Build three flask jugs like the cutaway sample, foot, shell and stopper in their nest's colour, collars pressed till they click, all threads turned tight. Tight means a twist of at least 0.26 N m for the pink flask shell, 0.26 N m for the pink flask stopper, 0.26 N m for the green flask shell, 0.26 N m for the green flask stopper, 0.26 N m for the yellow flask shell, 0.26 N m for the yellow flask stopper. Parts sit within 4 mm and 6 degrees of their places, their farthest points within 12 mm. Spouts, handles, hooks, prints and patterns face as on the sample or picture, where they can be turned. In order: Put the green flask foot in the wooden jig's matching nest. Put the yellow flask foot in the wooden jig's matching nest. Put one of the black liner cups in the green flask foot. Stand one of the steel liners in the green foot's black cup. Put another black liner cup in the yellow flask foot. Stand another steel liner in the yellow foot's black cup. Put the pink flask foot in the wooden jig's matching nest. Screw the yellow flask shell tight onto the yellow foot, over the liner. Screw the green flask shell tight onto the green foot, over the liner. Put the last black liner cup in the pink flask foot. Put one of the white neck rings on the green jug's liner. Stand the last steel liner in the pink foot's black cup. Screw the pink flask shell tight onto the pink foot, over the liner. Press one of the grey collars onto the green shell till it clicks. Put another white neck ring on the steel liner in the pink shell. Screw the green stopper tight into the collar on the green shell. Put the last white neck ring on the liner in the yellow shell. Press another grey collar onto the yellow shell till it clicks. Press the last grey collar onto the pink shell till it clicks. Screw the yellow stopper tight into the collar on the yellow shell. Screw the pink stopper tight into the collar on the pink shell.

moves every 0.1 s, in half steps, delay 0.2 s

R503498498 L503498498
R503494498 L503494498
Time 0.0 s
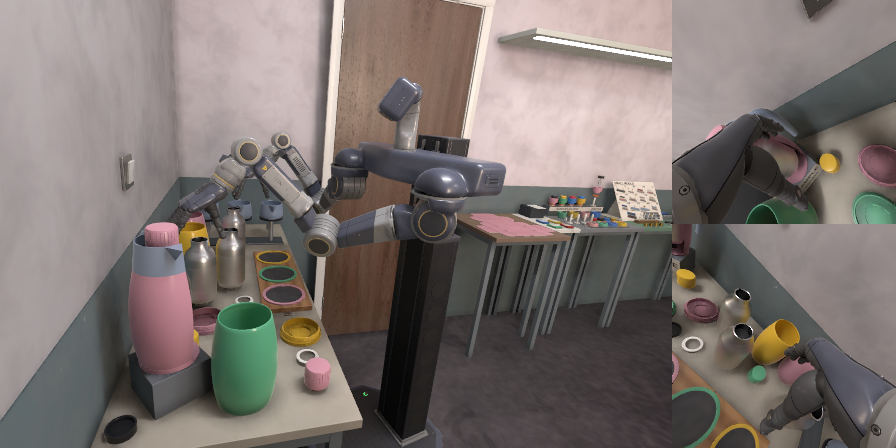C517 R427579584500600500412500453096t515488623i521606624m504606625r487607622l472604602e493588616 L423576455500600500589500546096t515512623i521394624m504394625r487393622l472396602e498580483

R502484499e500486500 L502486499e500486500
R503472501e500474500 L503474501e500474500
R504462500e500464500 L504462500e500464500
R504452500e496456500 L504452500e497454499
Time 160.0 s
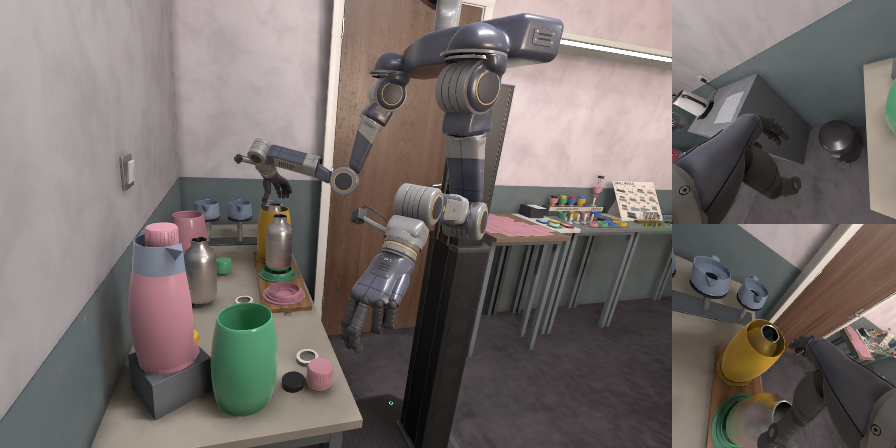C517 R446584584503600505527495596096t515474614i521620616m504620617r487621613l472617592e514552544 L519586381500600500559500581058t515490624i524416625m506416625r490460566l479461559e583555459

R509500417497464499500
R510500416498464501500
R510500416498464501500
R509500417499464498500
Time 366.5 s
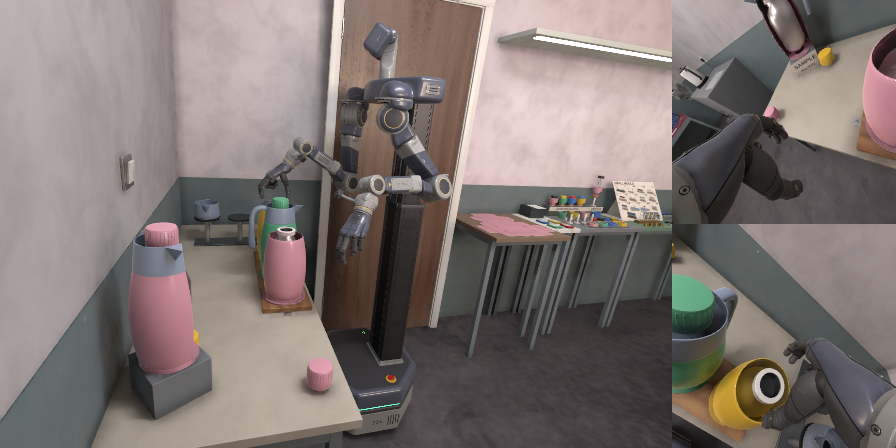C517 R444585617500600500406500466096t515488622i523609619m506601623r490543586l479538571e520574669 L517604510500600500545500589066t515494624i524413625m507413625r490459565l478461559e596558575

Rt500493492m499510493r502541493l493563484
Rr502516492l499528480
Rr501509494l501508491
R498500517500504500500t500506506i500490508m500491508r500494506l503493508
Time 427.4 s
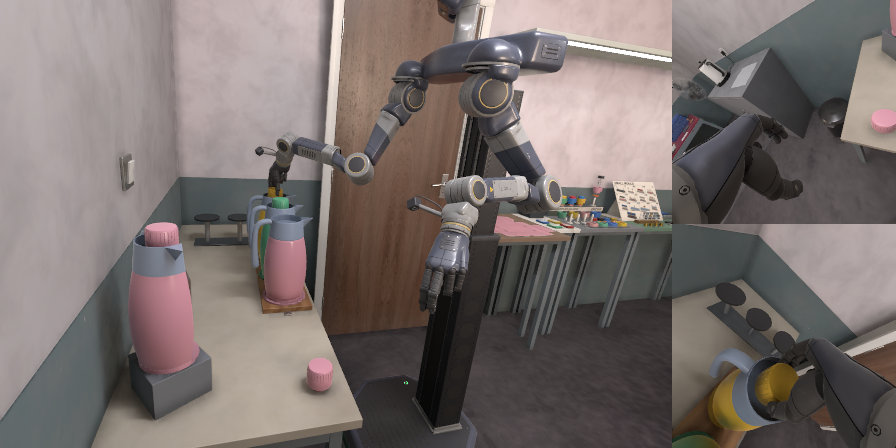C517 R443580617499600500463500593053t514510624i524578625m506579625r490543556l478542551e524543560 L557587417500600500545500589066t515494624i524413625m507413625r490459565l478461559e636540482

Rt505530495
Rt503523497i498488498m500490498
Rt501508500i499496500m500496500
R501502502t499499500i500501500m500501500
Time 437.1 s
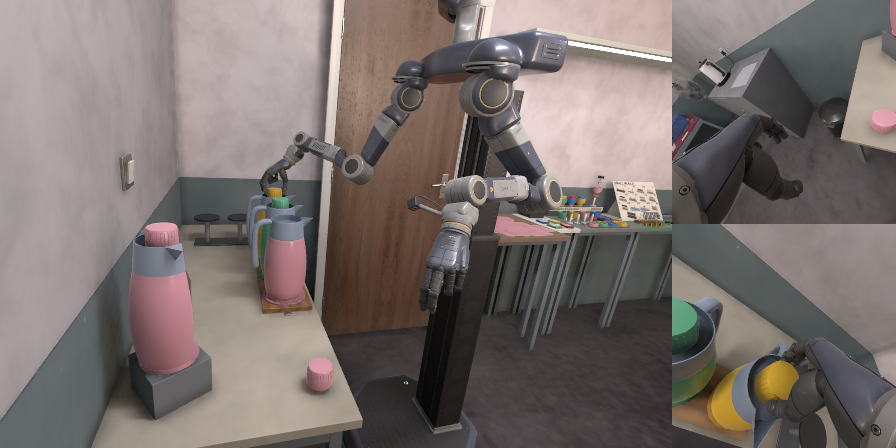C517 R443581617500600500401500488053t516512624i524580625m506580625r490541557l478541551e524547577 L557587418500600500545500589066t515494624i524413625m507413625r490459565l478461559e636540482

R500512504502588499500t502529495
R500514504500588500500t503531493i498487498m500487497
R500514504499588498500t503532493i498486498m500486497
R500516504501586497500
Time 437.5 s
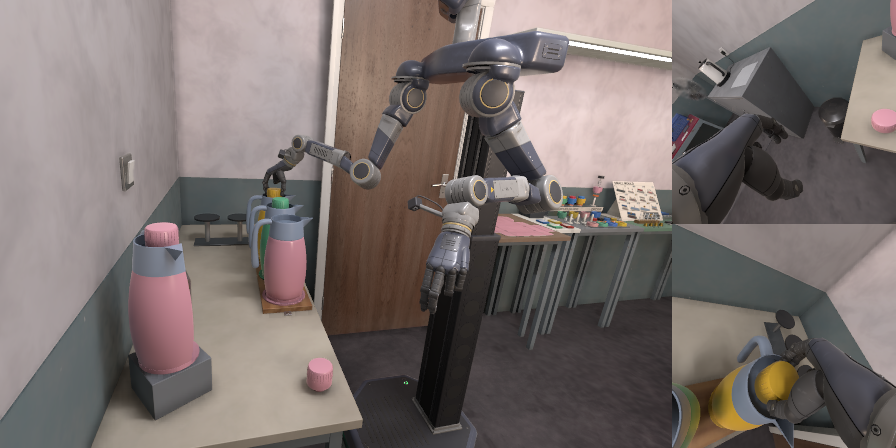C517 R443581617499600500415500552053t515512624i524580625m506579625r490543556l478542551e530549567 L557587417500600500545500589066t515494624i524413625m507413625r490459565l478461559e636540482

R501516506501572497500t503534493i498485498m499485497
R501514506501554497500t505534493
R501514506501530497500
Rt510532493i498487498m500486497
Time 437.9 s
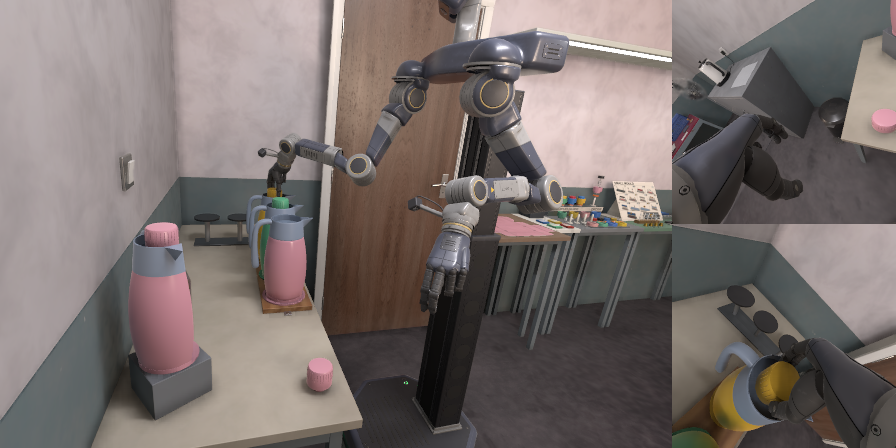C517 R443581617499600500456500590053t511512624i524579625m506580625r490543556l478542551e526544560 L557587417500600500545500589066t515494624i524413625m507413625r490459565l478461559e636540482

Rt511531494i498488498
hold
Rt510530495i498489499m499487498
R503514505499492498500
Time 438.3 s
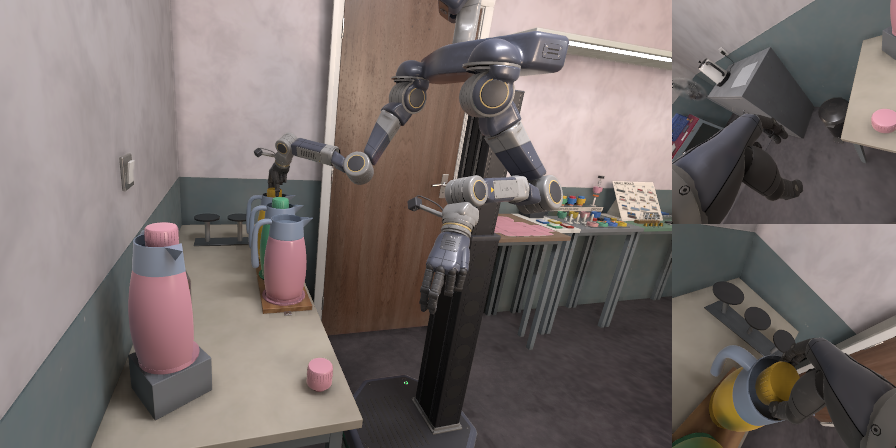C517 R443581617499600500463500593053t512512624i524579625m507580625r490543556l478542551e523543559 L557587417500600500545500589066t515494624i524413625m507413625r490459565l478461559e636540482

R503514505499482498500
R503512505499486498500
R503510505
R501506506t504531493i499487498m500488497
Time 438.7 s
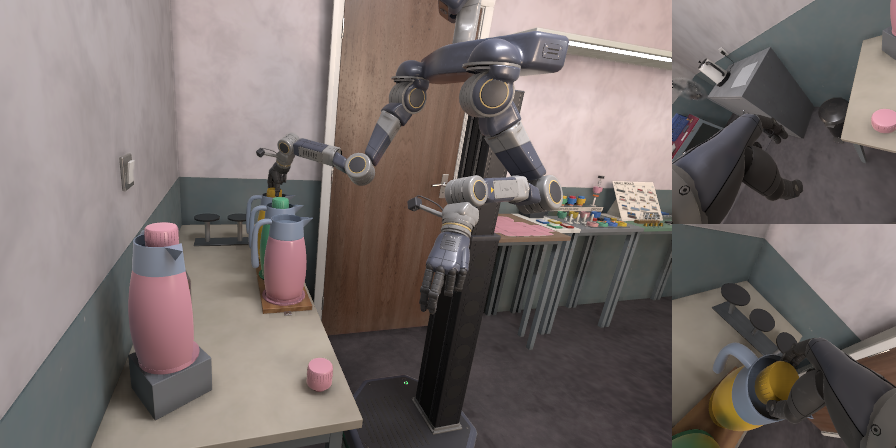C517 R443581617499600500455500590053t517512624i523580625m506579625r490543556l478542551e525544560 L557587417500600500545500589066t515494624i524413625m507413625r490459565l478461559e636540482

R500502504
R502498503
R502494503t503532493i499486498m500487497
R502494503
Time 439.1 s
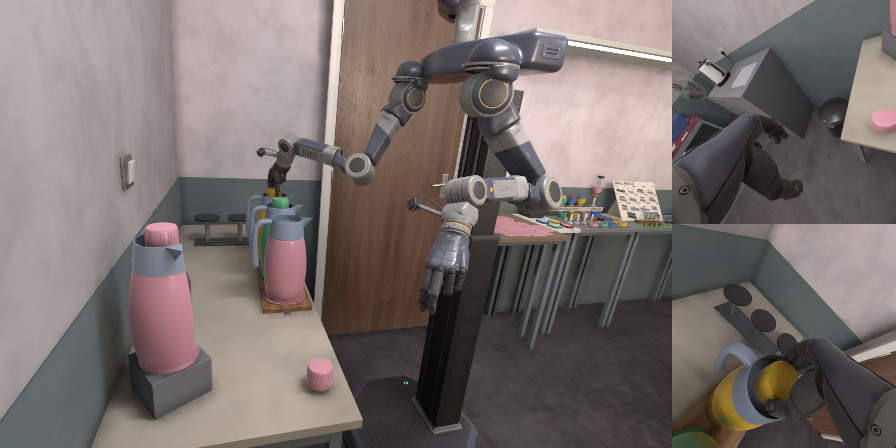C517 R443581617500600499455500589053t517512624i524581625m506579625r490543556l478542551e525544560 L557587418500600500545500589066t515494624i524413625m507413625r490459565l478461559e636540482

R504492503501500502500
R503492501501494502500t502530494i499486498m500487497
R502492499501488502500t501529494m500488497
R503494501500490500500t500528494i499487498
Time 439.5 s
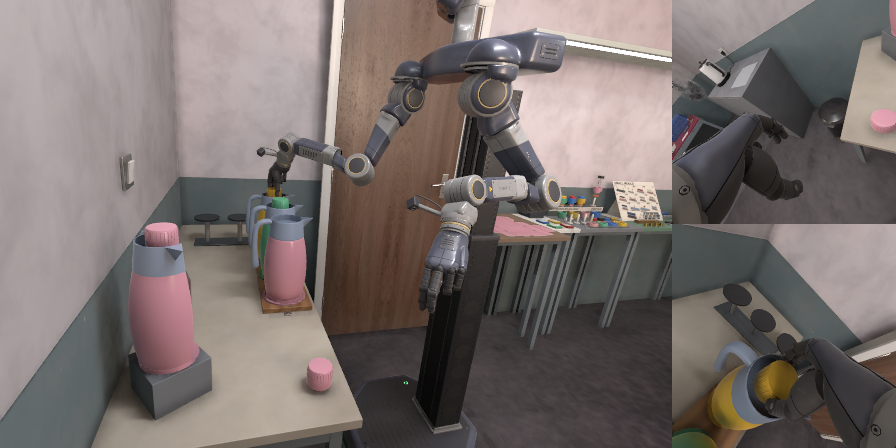C517 R443580618500600500454500589053t518512624i524581625m506579625r490543556l478542551e525544560 L557587418500600500545500589066t515494624i524413625m507413625r490459565l478461559e636540482

R503498501
R502500499t500527495
R502500499t500527495
R503502501
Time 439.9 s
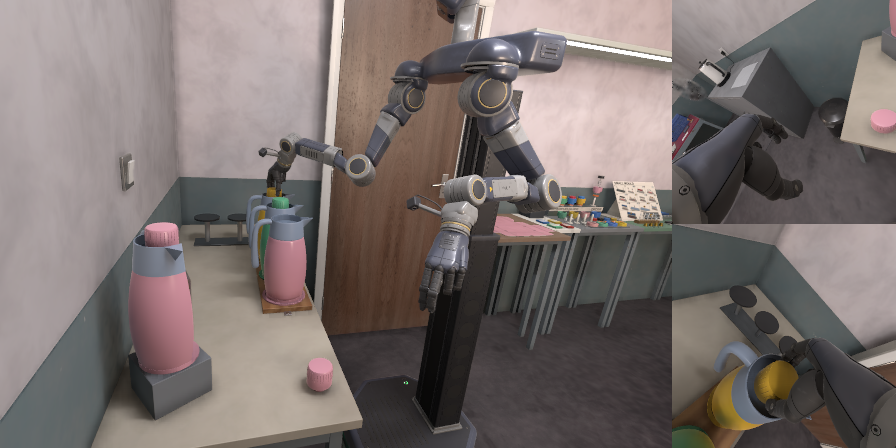C517 R443580618500600500449500586053t517512624i524581625m506579625r490543556l478542551e526545560 L557586418500600500545500589066t515494624i524413625m507413625r490459565l478461559e637540482

R503504501
hold
hold
Rt500528495
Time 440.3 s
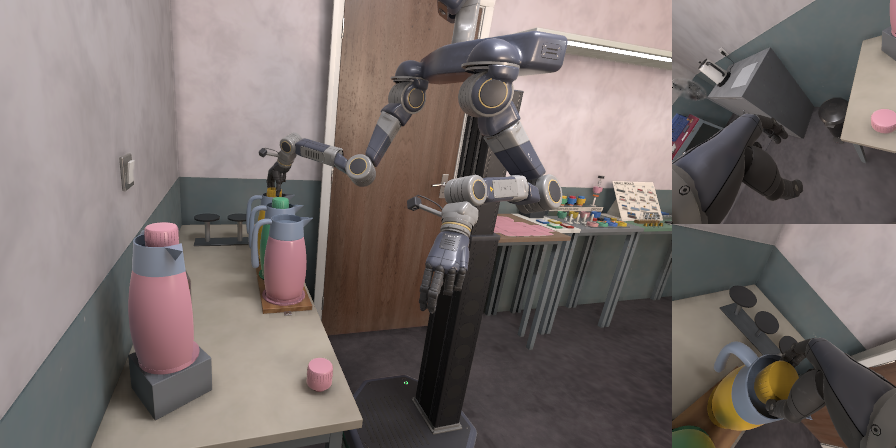C517 R443581618500600500449500586053t517512624i524581625m506579625r490543556l478542551e526545561 L557587418500600500545500589066t515494624i524413625m507413625r490459565l478461559e636540482

hold
Rt499522496i499490499m500491498 L499500503t500504500i500496500m500496500
R501502502t500508500i500497500m500497500 L491508505
Rt500499500i500501500m500501500 L479518507500502500500t500503500
R501500502t500498500i500502500m500502500 L460534511500506500500
Rt500498500i500504500m500504500e499498494 L441550517500508500500
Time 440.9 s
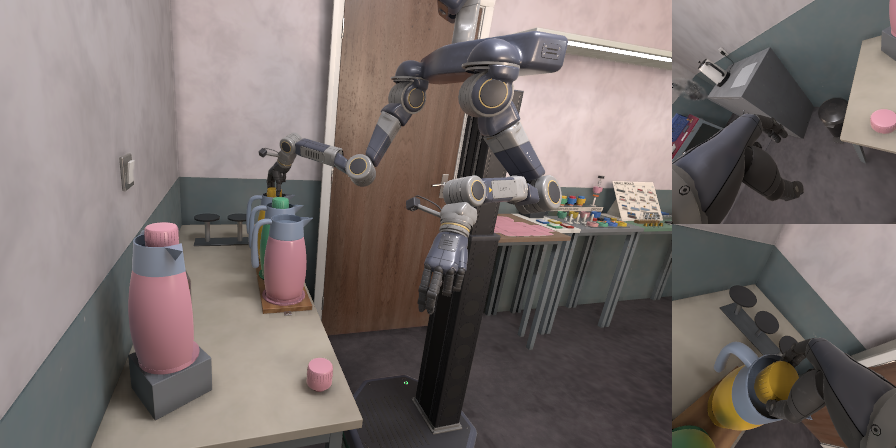C517 R443581618500600500449500586054t517511624i523581625m505579625r490543556l478542551e526545560 L556587418500600500545500589072t515497624i524410625m507410625r490459565l478461559e636541482

Rt501497500i500505500m500505500 L430560519500508500500
R501496502t500494500i500506500m500507500r500498504l500498504 L426562519498508501500
R503490501t500496500i500504500m501505500r500499503l500499503 L426562519498508501500
R503482501t499498500r500498507l501498506 L427562521500510500500
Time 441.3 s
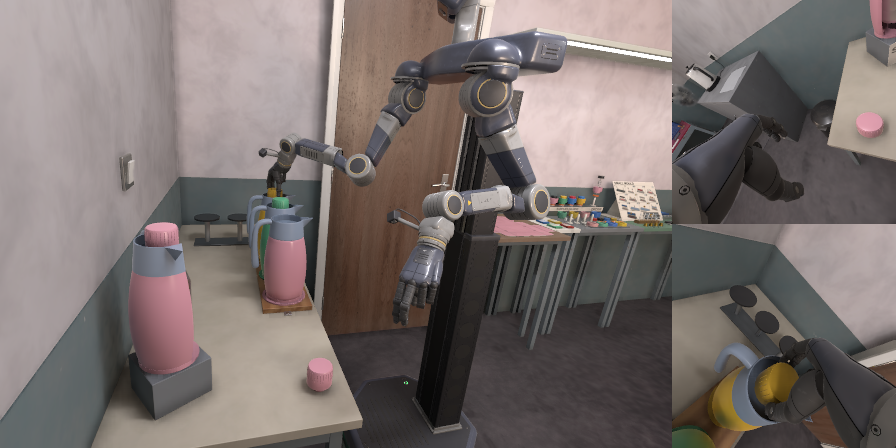C517 R443581618500600500449500586062t516507624i524585625m505583625r490543556l478542551e526544560 L544598421501600501550499587074t515498624i524409625m507409625r490459565l478461559e627547480

R503464501t499501500l500500503 L427562521500510500500
R505448504500498500500t499502500r500500504l500500503 L427564518499508503500
R511446524500492500500r500500502l500500502 L426564519499508503500
R519452547500484500500r500500502 L426562519500508500500
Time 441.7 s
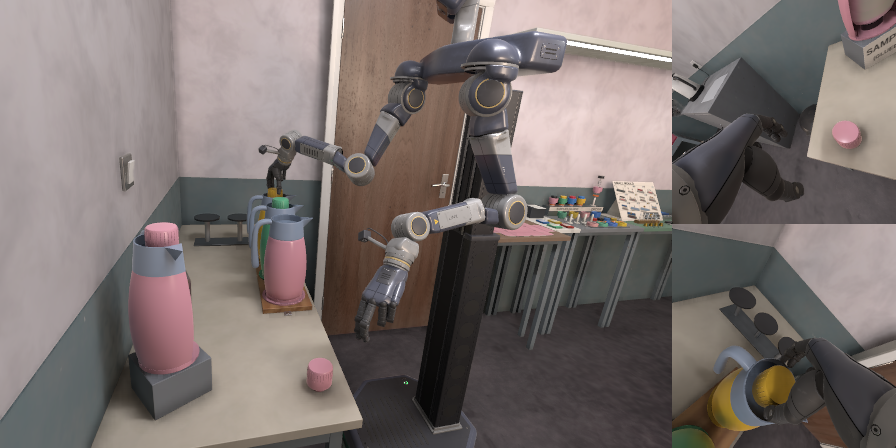C517 R443577618500600500449500586070t516503624i524588625m506588625r490540563l478540556e525544559 L527612425501600500556499583074t515498624i524409625m507409625r490459565l478461559e613553480

R528462569500478500500 L426560519500510500500
R532476585498472501500r500500501l501500501 L430560519498508501500
R535496591498470501500 L449556515498506501500
R537512590500470500500 L466548510501504502500
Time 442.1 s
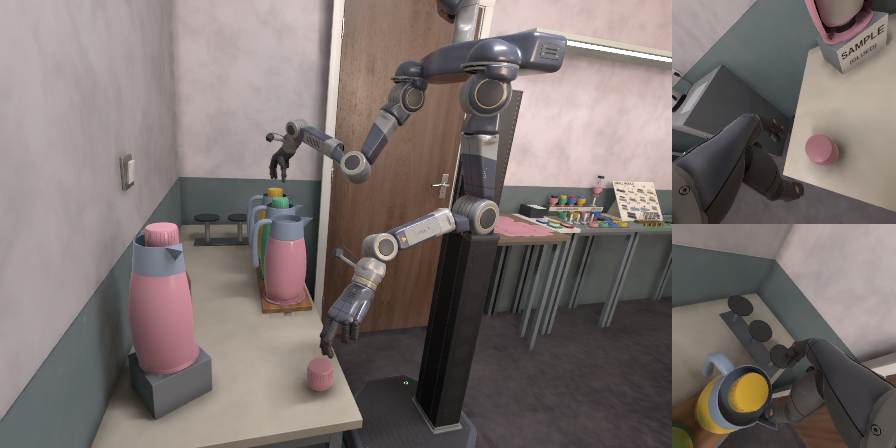C517 R447566627500600500440500580068t515505624i524589625m506588625r490540565l478540558e521542562 L510627429501600501561499579074t515498624i524409625m507409625r490459565l478461559e596557482

R535522583501472502500l500499501 L486530503
R532524574501474502500
R523520553500482500500
R516512532500488500500
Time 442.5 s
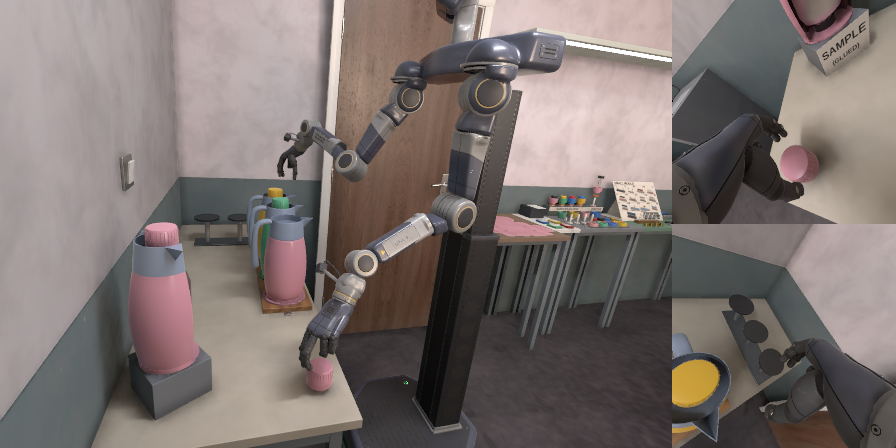C517 R454568646500600499424500565068t515505624i524589625m506588625r490540566l479539559e519543573 L501637432500600501564499577074t515498624i524409625m507409625r490459565l478461559e584557484

R508504514 L502500499
R504500503
hold
hold
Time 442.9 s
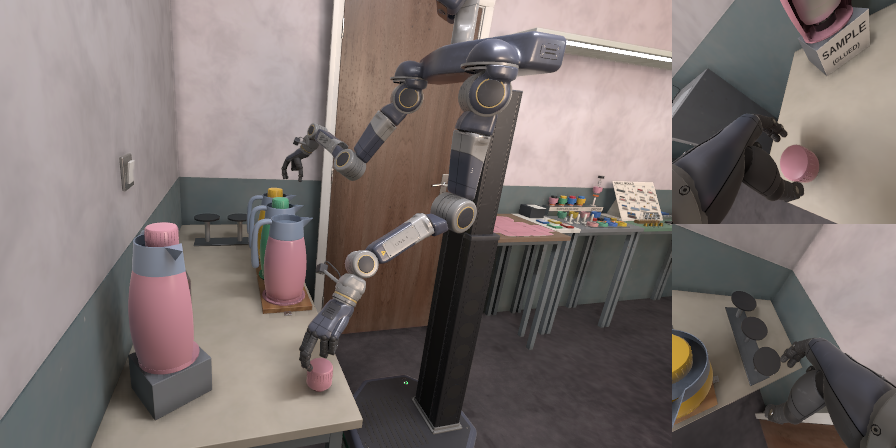C517 R457571655500600499417501556068t515505624i524589625m506588625r490540566l479539560e517543580 L501637432500600500564500577074t515498624i524409625m507409625r490459565l478461559e584557484

hold
hold
hold
hold
R503498498 L503500498
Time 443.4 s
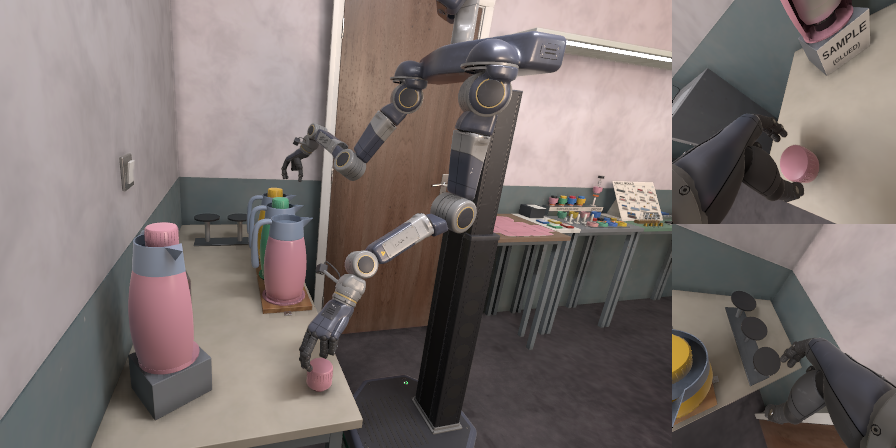C517 R457571655500600499418500557068t515505624i524589625m506588625r490540566l479539560e518543580 L501637432500600500564500577074t515498624i524409625m507409625r490459565l478461559e584557484

R505498497
hold
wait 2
L504510500
L506520499498500501500
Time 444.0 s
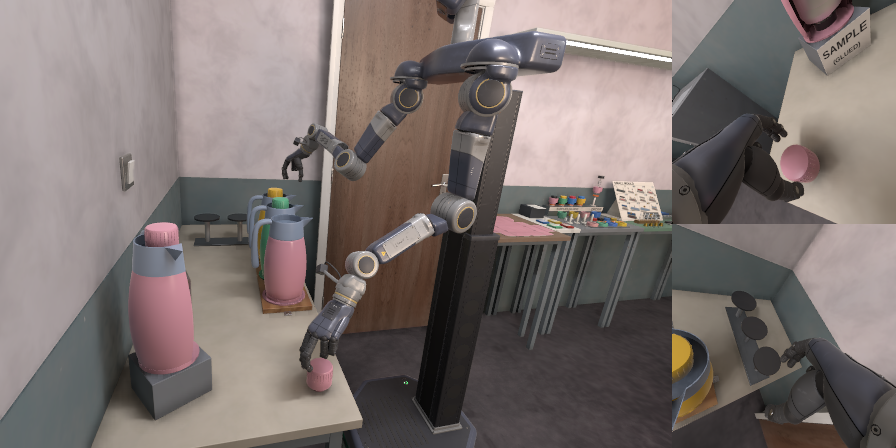C517 R458571655500600499418500557068t515505624i524589625m506588625r490540566l479539560e518543579 L501637432500600500564500577074t515498624i524409625m507409625r490459565l478461559e584557484

L506528499
R502498499 L504532500
L502528499
L502520499500500500500
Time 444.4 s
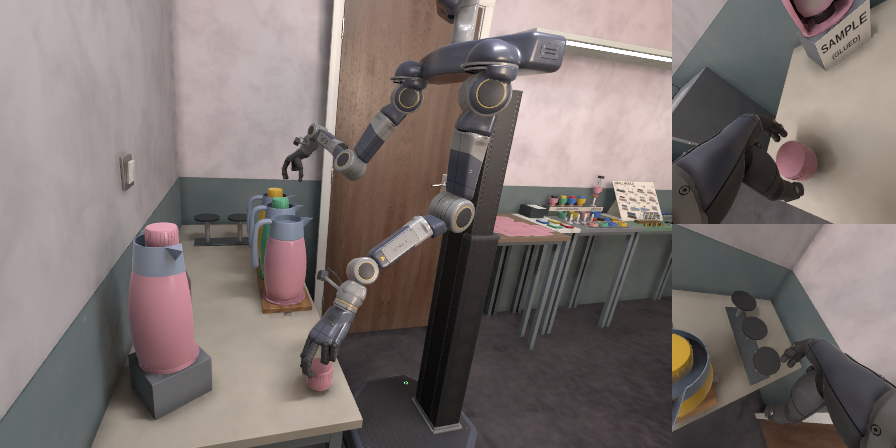C517 R458571655500600499418500557068t515505624i524589625m506588625r490540566l479539560e518543579 L502642432500600500564500577074t515498624i524409625m507409625r490459565l478461559e583557484

hold
hold
hold
Lt500491500i500509500m499509500
